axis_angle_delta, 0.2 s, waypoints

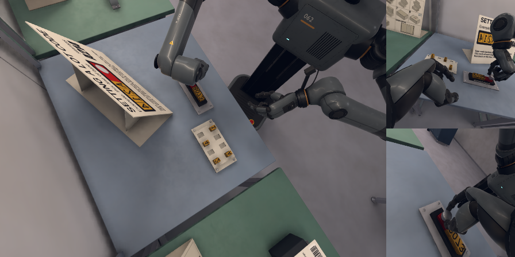R 509 -298 64, 1 -1 -100, -100 -9 -1, 11, tips 15 28 123, 25 65 124, 6 45 64, -13 42 57. L 467 -44 122, -11 -72 -68, -99 1 14, 17, tips 16 -23 123, 26 -70 125, 6 -44 75, -13 -40 66. Base. Camera 878 -119 715, -29 -8 -95, -58 81 11

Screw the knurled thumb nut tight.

right position: 0.4 -0.2 -0.1; rotation: 0.02 -0.01 -1.00 28.5; gripper: 0.0; thumb: 0.6 1.1 -0.2; index: -0.1 -1.3 -0.4; middle: 0.0 0.0 0.0; ring: 0.0 0.1 -0.1
left position: 0.0 0.0 0.0; rotation: 0.35 0.84 -0.41 0.1; gripper: 1.7; thumb: 0.0 0.0 0.0; index: 0.0 0.0 0.0; middle: 0.0 0.0 0.0; ring: 0.0 0.0 0.0
base: 0.0 0.0 0.0
